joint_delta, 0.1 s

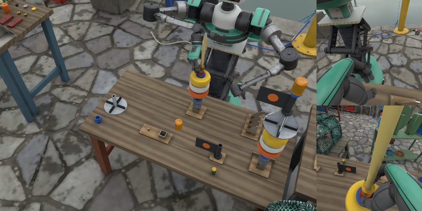R joints 115 45 -91 130 62 -73 111, 461 -4 380, 8 45 -89, 98 -18 -1, 32, tips 14 23 124, 24 69 125, 7 70 125, -10 42 57, -22 41 52. L joints 97 49 -106 95 116 -104 -96, 370 256 186, -22 41 -89, 87 49 1, 18, tips 15 -30 124, 23 -63 125, 6 -64 125, -10 -40 66, -21 -39 60. Torso joints 190. Base. Camera 1692 352 1523, -58 -30 -76, -44 90 -2

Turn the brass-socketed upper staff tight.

R463565519446641675150505t501498500i500504500m500502500r500498506l500498504 L499500500499500500499501t500500500i500500500m500500500r500500500l500500500 B500500500
